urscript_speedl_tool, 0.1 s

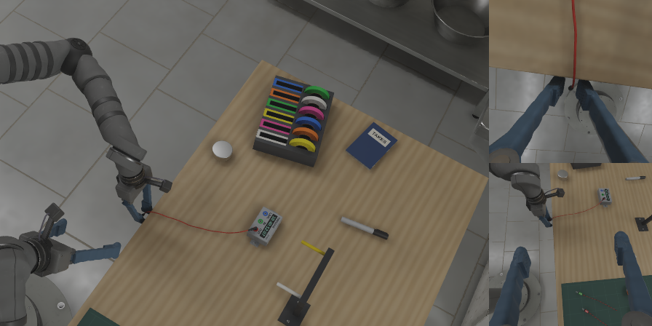R -157 1416 636, 49 69 54, 85 -25 -46, 124. L -60 1783 882, 17 97 -15, -50 -5 -87, 18. Camera 2615, 10 86 51, 99 -12 0

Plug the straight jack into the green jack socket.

speedl(in_tool([0.000, 0.000, 0.000, 0.00, 0.00, 0.00]), a=5) # right
rq_move(0) # right
speedl(in_tool([0.000, 0.000, 0.000, 0.00, 0.00, 0.00]), a=5) # left
rq_move(255) # left
